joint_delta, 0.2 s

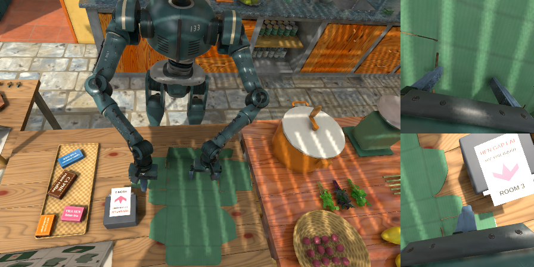R joints 66 16 -88 59 56 -61 50, 614 -103 61, 35 0 -94, 2 -100 0, 0. L joints 59 27 -84 72 60 -68 49, 529 159 16, 13 0 -99, 1 -100 0, 110. Torso joints 485. Base. Camera 991 22 1023, -57 10 -81, 0 99 12

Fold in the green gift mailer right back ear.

R492489500474500513489500 L492494497484497512500501 T499 B500500500
